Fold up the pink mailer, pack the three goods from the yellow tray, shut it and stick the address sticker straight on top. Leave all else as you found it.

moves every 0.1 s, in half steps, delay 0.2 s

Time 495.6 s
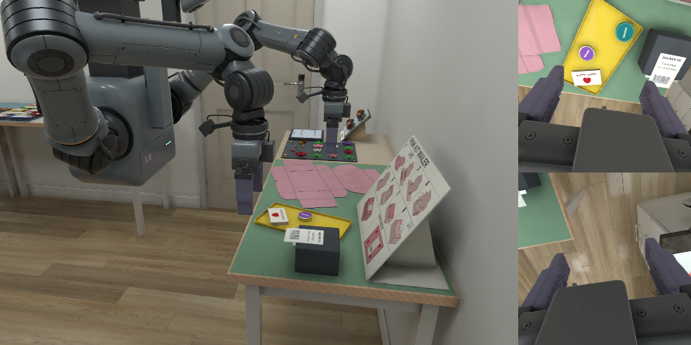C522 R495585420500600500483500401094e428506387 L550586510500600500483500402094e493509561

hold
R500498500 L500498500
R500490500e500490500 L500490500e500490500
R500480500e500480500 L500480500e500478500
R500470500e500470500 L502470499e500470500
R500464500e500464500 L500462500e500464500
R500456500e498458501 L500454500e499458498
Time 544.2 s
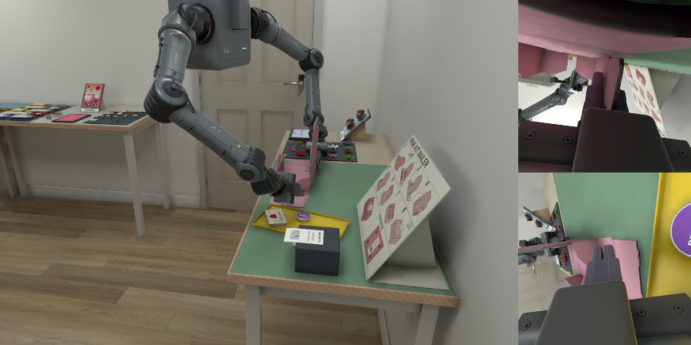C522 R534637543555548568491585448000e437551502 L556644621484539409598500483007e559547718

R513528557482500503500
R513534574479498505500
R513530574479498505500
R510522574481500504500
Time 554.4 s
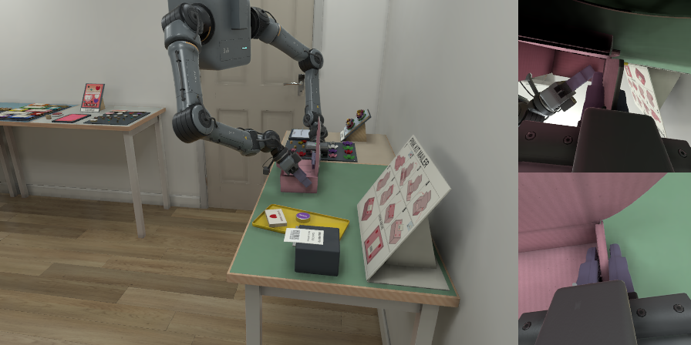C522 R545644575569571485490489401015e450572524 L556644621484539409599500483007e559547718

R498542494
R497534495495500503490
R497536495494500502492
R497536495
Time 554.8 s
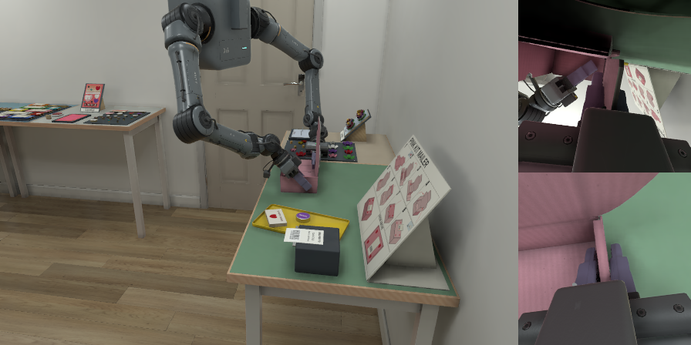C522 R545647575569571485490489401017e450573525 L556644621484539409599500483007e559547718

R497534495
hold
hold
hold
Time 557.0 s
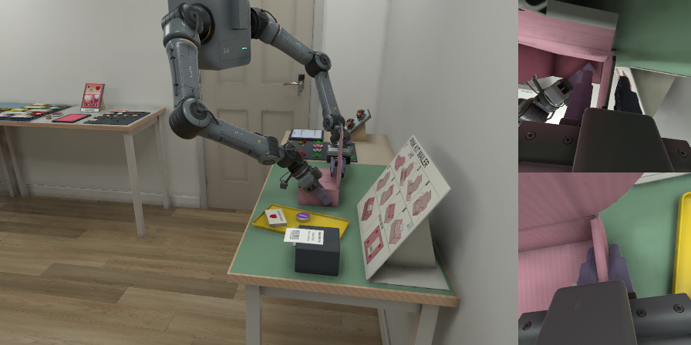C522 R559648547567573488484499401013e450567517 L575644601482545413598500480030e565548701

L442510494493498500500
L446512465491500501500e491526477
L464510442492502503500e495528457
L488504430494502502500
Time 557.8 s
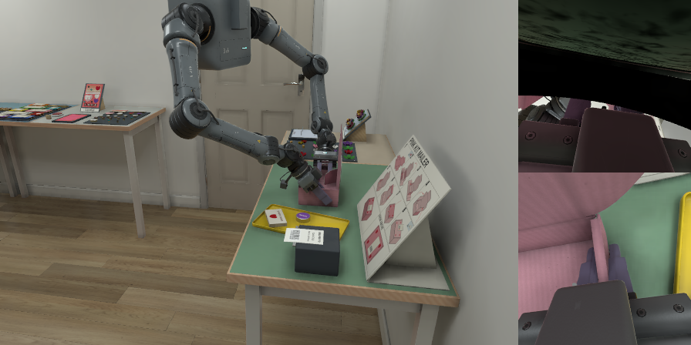C522 R559648548567573488483500401013e450567517 L562647595485541410599500483030e562554699

L494474502503500498530
L479446515510500498500
L468422525513500498500
L451434542510500498500
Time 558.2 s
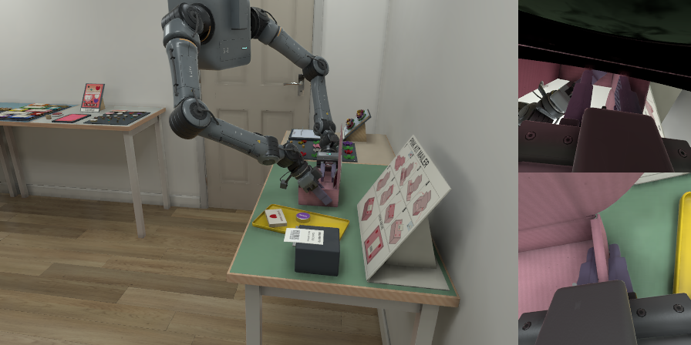C522 R559648547567573488483500401013e450567517 L564644590484540410599500483030e563553697

L434460559506500498500
L422486569504500499500
L423498571504502499500e476496563
L430518564
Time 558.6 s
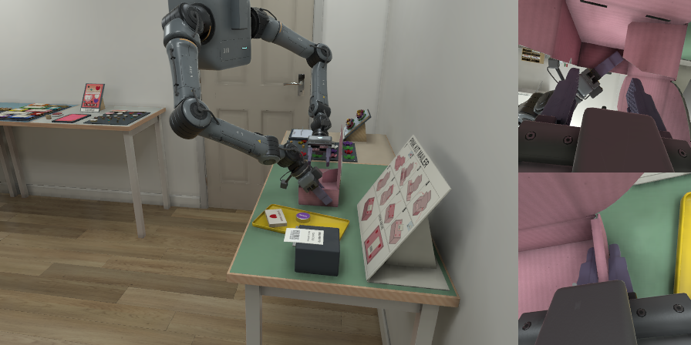C522 R559648548567573488483500401013e450567517 L553631599486548413599500484060e566541710

L445538551501500502470
L480556527
L519566506
L550546494497500500500
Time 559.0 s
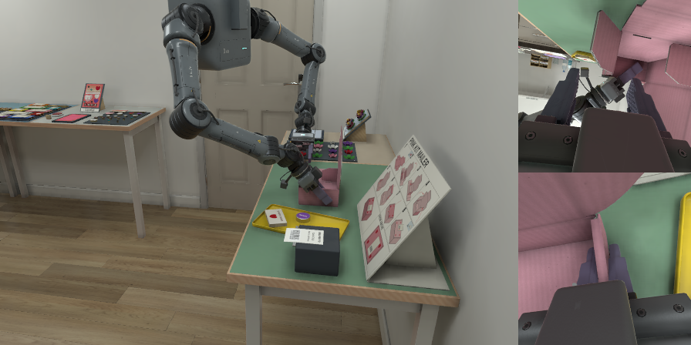C522 R559648548567573488483500401013e450567517 L539635613485550414599500483060e561542720

L567522495497500500500
L571512490496500501500
L566510479494500502500
L542510459494500502500
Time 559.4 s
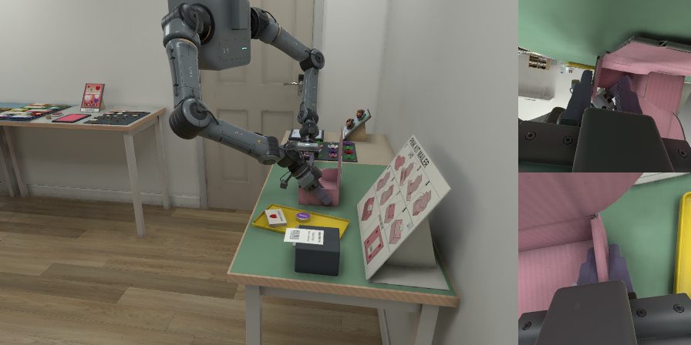C522 R559648548567573488483500401013e450567517 L547644613485548414599500483030e560547716

L520508437493500500500
L491506428493500500500
L473504433494498502500
R500504500 L461502452496498501500
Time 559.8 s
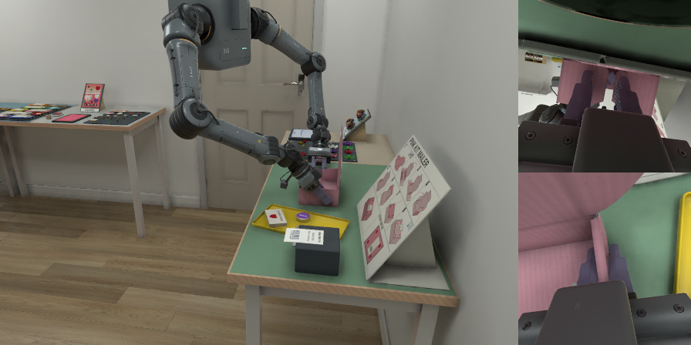C522 R559648548567573488483500401013e450567517 L557647604484544411598500482030e561552708

L465498468496500501500
L482488485498500501500
L503480498502500499500
hold
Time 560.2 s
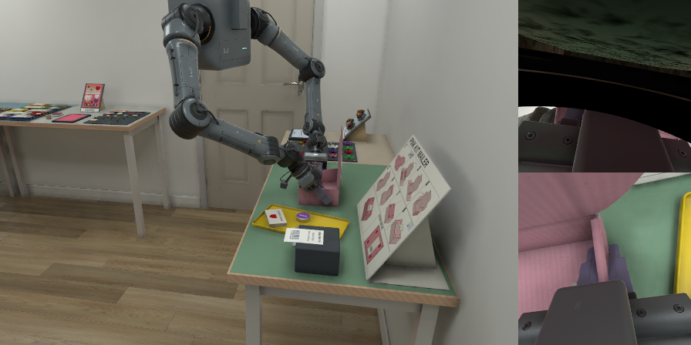C522 R559648548567573488483500401013e450567517 L551647593484540410599500483029e559557701

L502496503
hold
L500500500
hold
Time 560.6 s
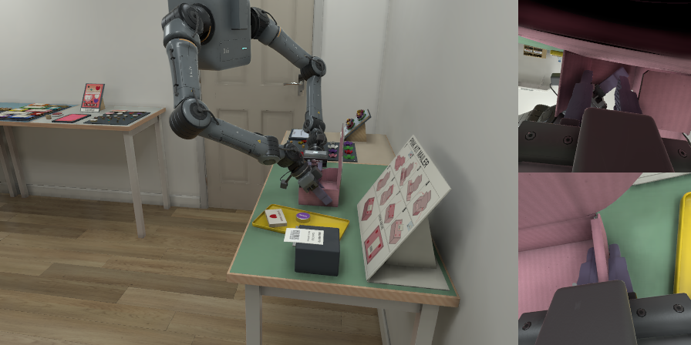C522 R559648548567573488483500401013e450567517 L551644592484540410599500483029e560555702

L502492499501498502500
L514458502502494506500e517468517
L526424506502488513517
L526424516501482519500
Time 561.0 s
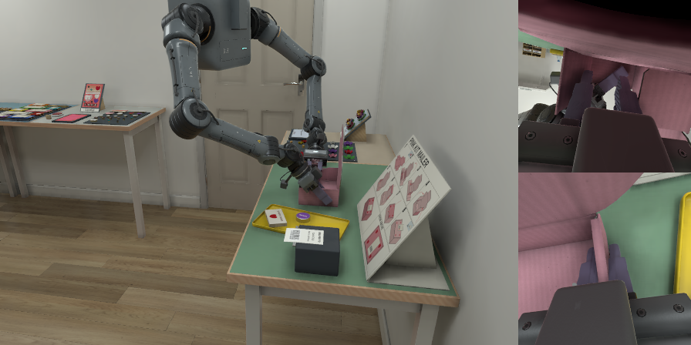C522 R559647548567573488483500401013e450567517 L551642592485541410599501484029e560555702

L511446526497478524500
L500470532497476527500
L500482532497476527500
L501490533495476528500
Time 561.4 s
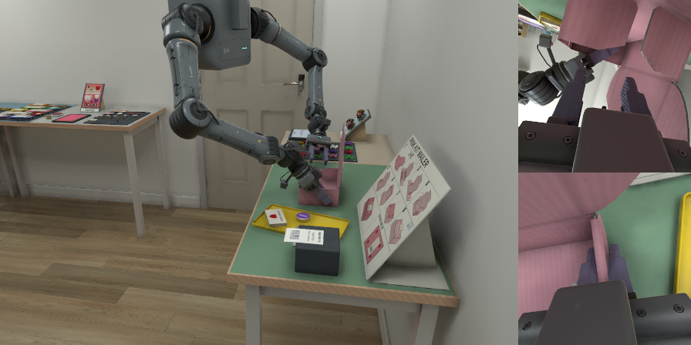C522 R559648548567573488483500401013e450567517 L556628597492539408599517499046e562546712

L501494536497476527500
L501494536497476527500
L501494536497476527500
L504498537497476527500
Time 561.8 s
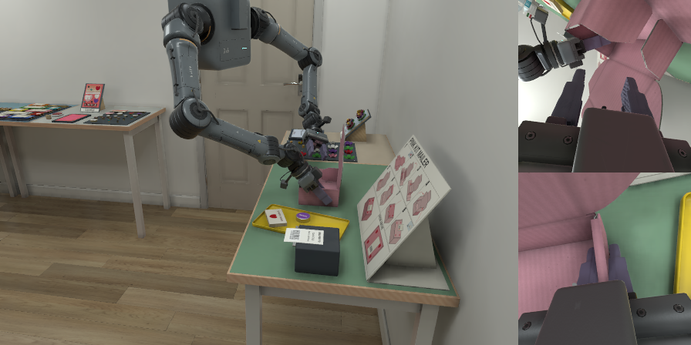C522 R559648548567573488483500401013e450567517 L556626604502536407592537516046e558546721

L506500537497476527500
L511504536496476525500
L516506537496476525500
L520512539497476527500
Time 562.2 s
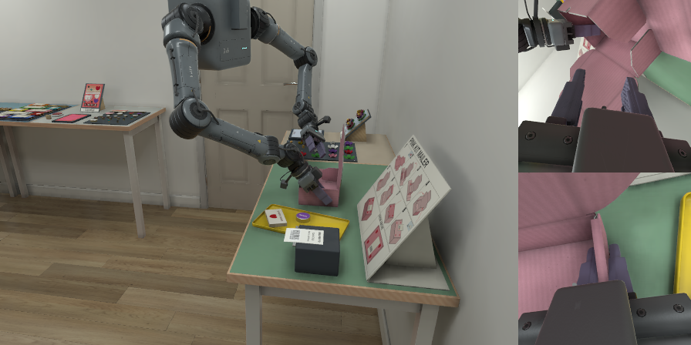C522 R559648548567573488483500401013e450567517 L557625612512535407578555531046e554546728

L525514539497476527500
L528516539497476527500
L528518539497476527500e492496510
L530518540497476527500
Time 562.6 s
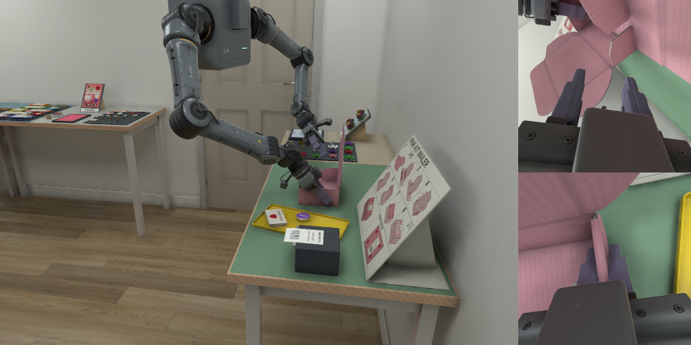C522 R559648548567573488483500401013e450567517 L562628621522536409558570541046e550546733

L532518539497476527500
L530518540497476527500
R500504500502500496500 L528518539497476527500
R499504498511500495500 L528518539497476527500
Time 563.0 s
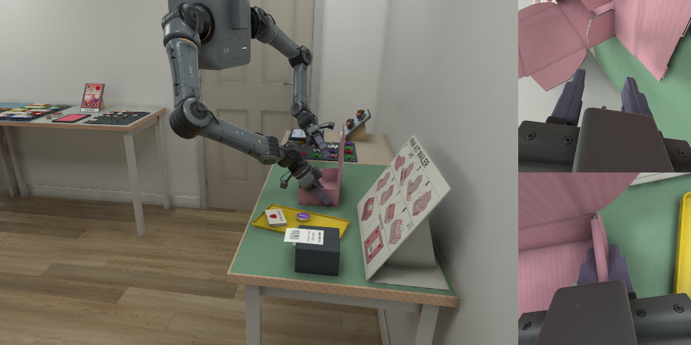C522 R559648548567573488483500401013e450567517 L569632629530539413534581548046e548545736

R499504496520500493500 L525518536497478524500
R499504496526500492500 L516512523498486514500
R499504496530500491500
R499504496530500491500
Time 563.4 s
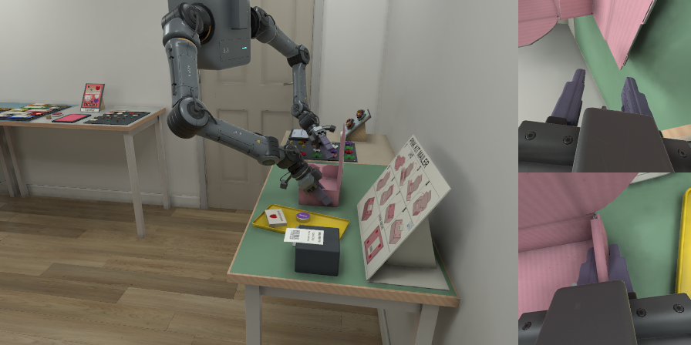C522 R559648547568573495483510402013e449566516 L575636637537543418510586549046e546544738

R499504498523498491500 L498500494
R499504498513498494500 L492500461
L488500430
R500504500493500497500 L489498446502498499500
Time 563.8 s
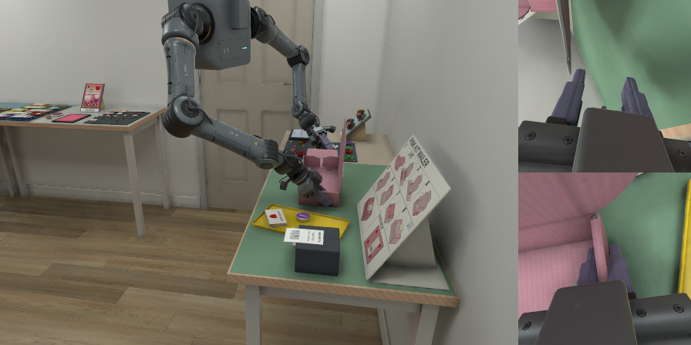C522 R559648546571570509484529406013e446565514 L575636636537543418509587549046e546545738

R500504503484500499500 L496498483502494499500
R501504509482500498500 L498500497500494497500
R501504509482500498500 L498500490499494496500
R501504509483500500500e511506505 L497498482499494496500
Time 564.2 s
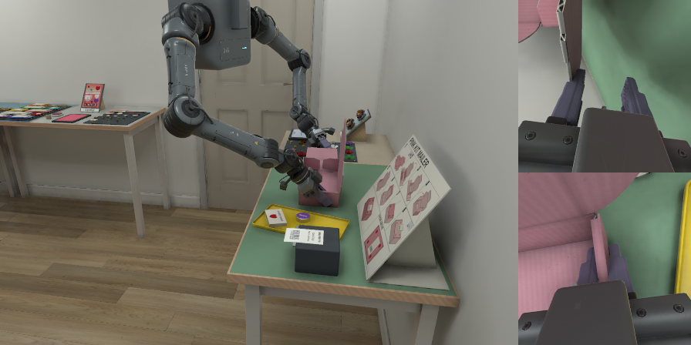C522 R559648546570571504484522404013e446565515 L573636627540543419508586550046e546549734

R501504509482500498500e512506506 L496496473499494496500e505516482
R501504509482500498500 L492498464499494496500e506520474
R500504507483500500500 L493496456499494496500
R500504507 L492490450502494496500
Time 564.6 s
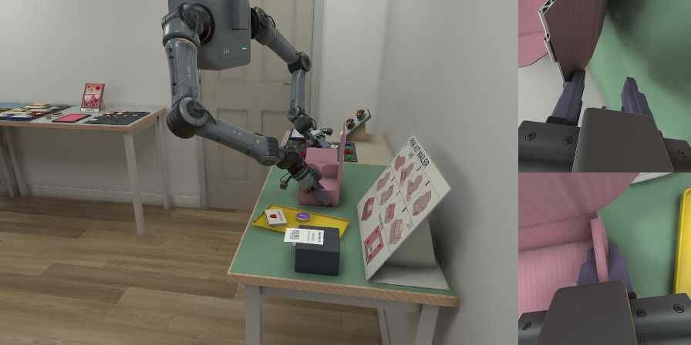C522 R559647547568573493483506402013e448566515 L572635623544541421508586550046e546552732

R501504504498500497500 L491482445505492494500
L488482440510492493500
L488490440511492492500
L490502441516492491500
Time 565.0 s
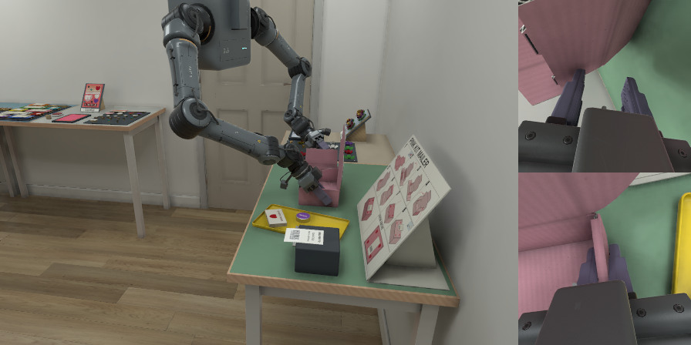C522 R559648547567573488483499401013e450567517 L570632612550542424509585552046e547558725

L489512446521494492500
L492512464527498493500
L496508481533500494500
L498506490535500495500
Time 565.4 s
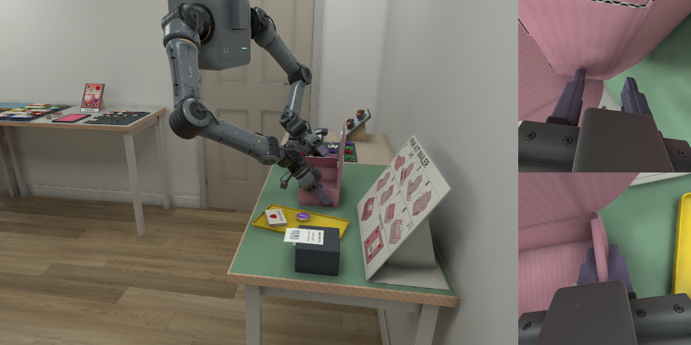C522 R559648547567573488483499401013e450567517 L568633600557548433511576564046e546565714

L497506492535500495500
L497506495535502495500e515498465
L498506497535502495496
L498508497535500495500
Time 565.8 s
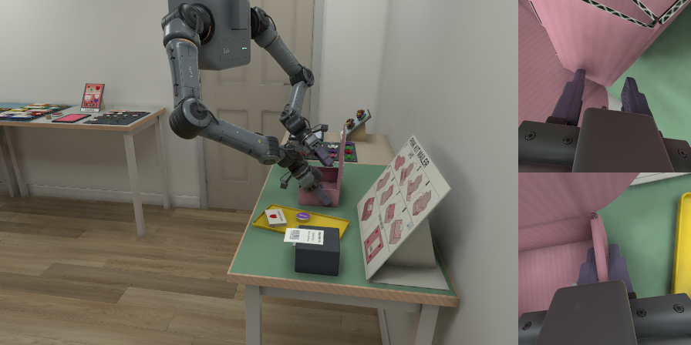C522 R559648547567573488483499401013e450567517 L568634597559561448513556582046e548567706

L499510498535500495500
L499510498535500495500
L500512503533500494500
L499518506524500496494
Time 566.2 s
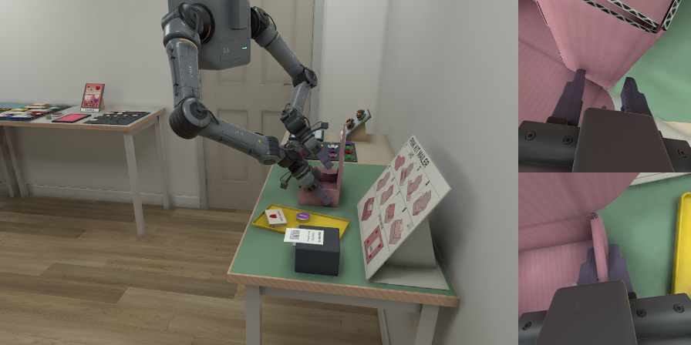C522 R559648547567573488483499401013e450567517 L568635596562570465516533593042e550567698

L501526509516500499500
L500532507510500500500
L499532506507500500500
L500524503512500499500
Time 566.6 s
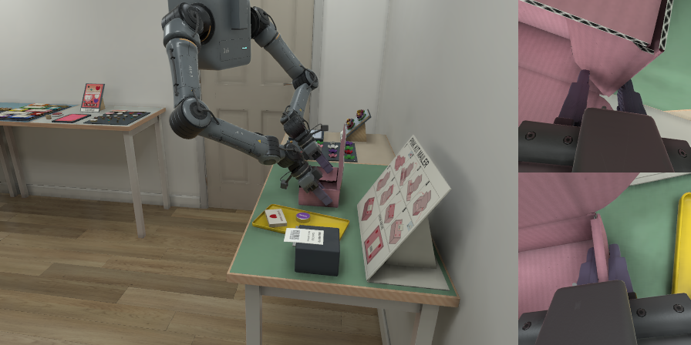C522 R559648547567573488483499401013e450567517 L568639597564573476517517597037e550568691

L500518507519500496481
L501510516528498495500
L503504522533500494490
L505504521531500495500
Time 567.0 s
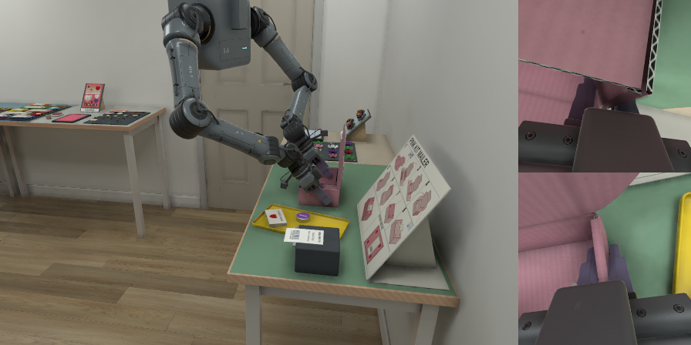C522 R559648547567573488483500401013e450567517 L568643597566574484517506598023e549569687

L505506521527498496500
hold
hold
L506508515513494501490
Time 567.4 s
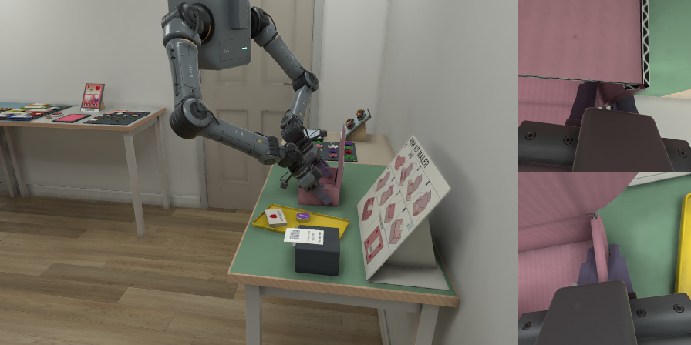C522 R559648548567573489484500401013e450567517 L568643598568573494519491598022e550569683

L506502515
L506498515
L505498511507496500491
L503500508504496499493
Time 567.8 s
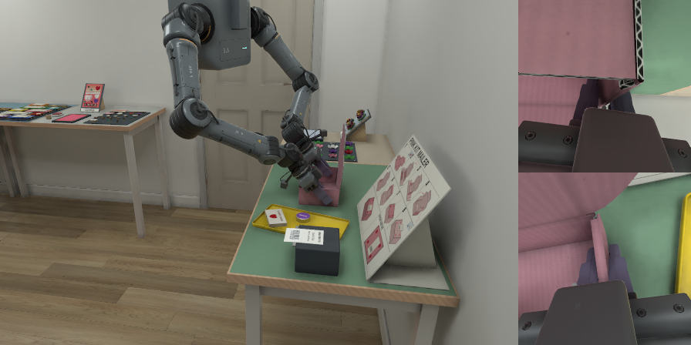C522 R559648548567573489484500401013e450567517 L568642600568573497518488598015e550569682

L503500508504496499493
L503502508504496499493
L505504507
L503514505
L503526505504496499506
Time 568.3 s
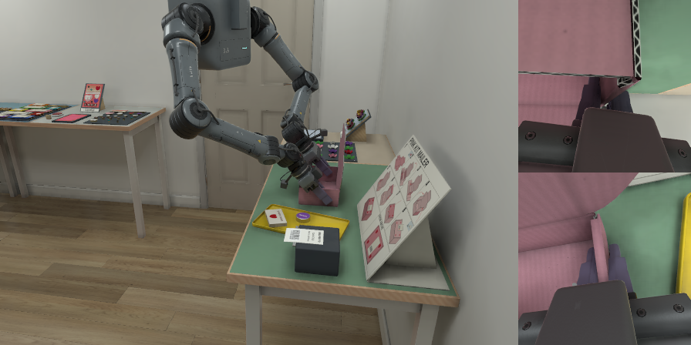C522 R559648548567573490484501401013e450567517 L568642600568574497518487598014e550569682

L503530505
L502536506
L502538506
R498504497 L501534504
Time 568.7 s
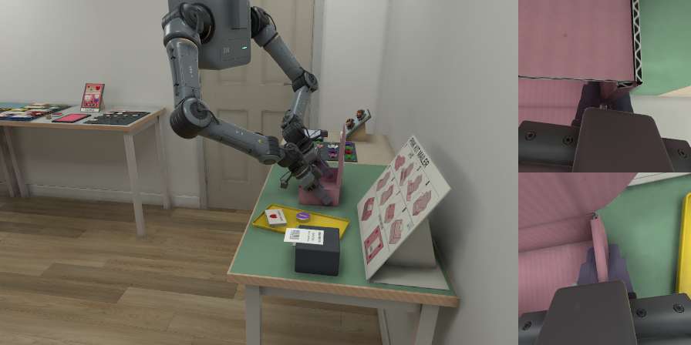C522 R559648548567573489484500401013e450566517 L568643600567574497518488598015e549569682

L501532504
R498504497499500496522 L501532504504500495515
hold
hold
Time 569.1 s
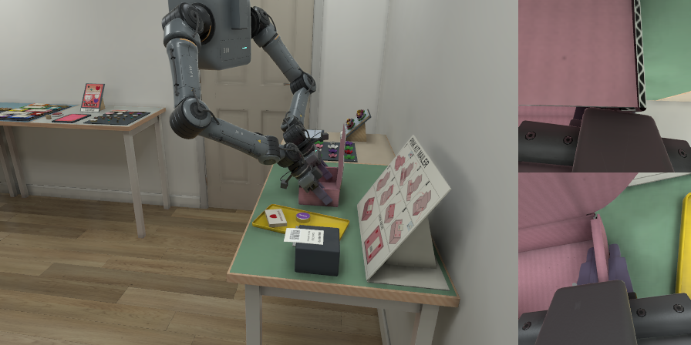C522 R559648548567573489484500401013e450567517 L568646600566575498516488598017e547571683

hold
hold
hold
hold
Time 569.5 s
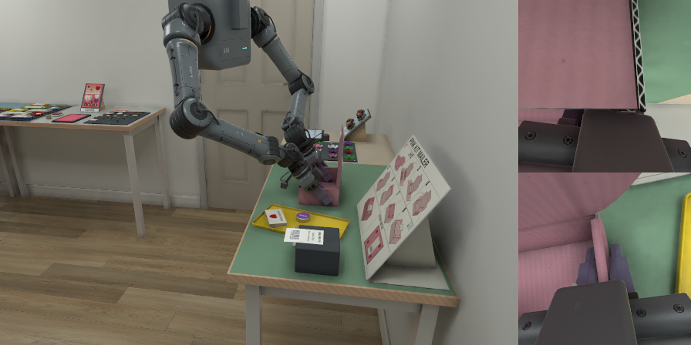C522 R559648548568573489484500401023e450567517 L568647600564577499518487598032e545573684

hold
R492470499 L501484502488498489500
R487434499 L498444501477498492508
R488414501 L490414500478498493500
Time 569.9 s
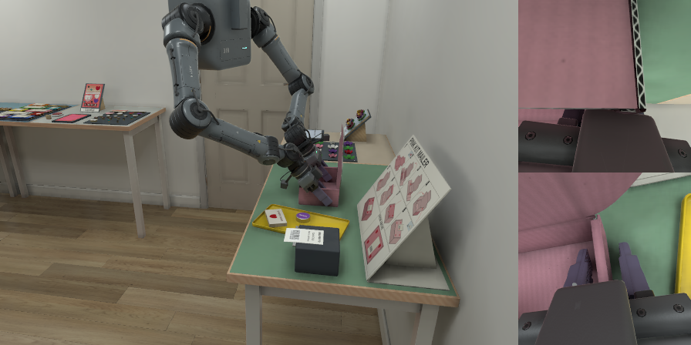C522 R559647548568573488484500401035e450567517 L568647600564577498518488598032e545573684

R490418500500498500540e481468469 L487410506485496496500
R479452495496486505540e485466469 L489440512487486502500
R470486492491474509540 L493472515484476509500
R465502488488468511540 L495488513484472511500
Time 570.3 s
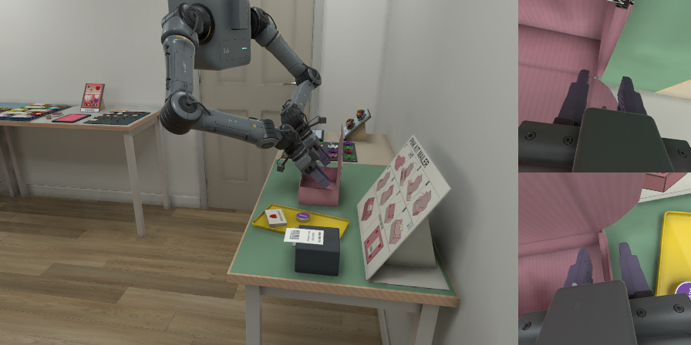C522 R556631548568572489484500401035e445561511 L566631601565575489516500599037e553565689

R465502488489466512540 L497490517484472511500
R468502489489466512535 L497490517482472513500
R468500489489468512500 L497492519482472513500
R465502488489468512500 L496492522482472513500
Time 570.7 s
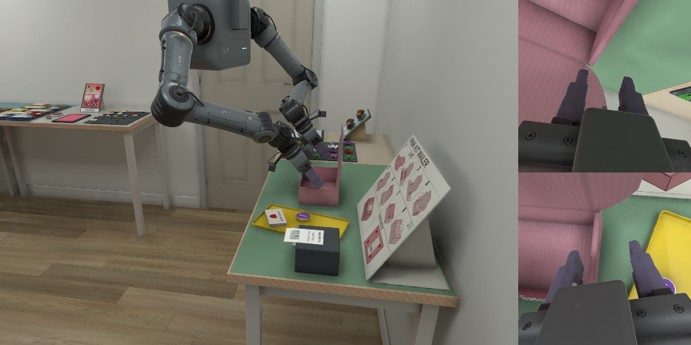C522 R548629545563578499510490401065e441554505 L564626605560580493493515599040e551567694

R465502485489466512500 L498492521484472511500e481510518
R464502486489466512500 L497492519484472511500e481510515
R465500485488468511500 L497492519482472513500e475514520
R465500488488468511500 L495492521482472513500
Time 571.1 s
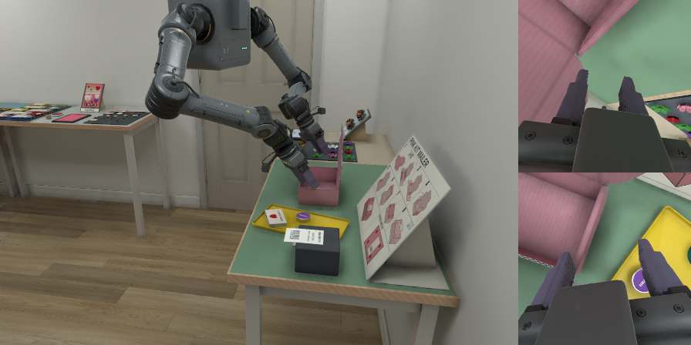C522 R540629542555583507536484408079e439548501 L563624610553585494470526592040e545571699

R465502488489468512500 L495492521484472511500
R465502485489468512500 L497492519484472511500
R467502484489468512500 L497492519482472513500
R465504485489468512500 L495492518482472513500
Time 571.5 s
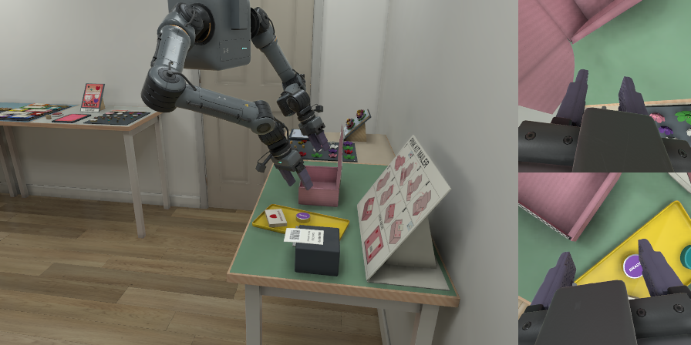C522 R532629539545589512559481422079e438543498 L562622614546588493448534579040e539574704

R469506483489468512500 L497492519484474511500
R472508481489466512500 L498492518484474511500
R475508481488466511500 L497492519482472513500
R476510483488468511500 L495490518482472513500
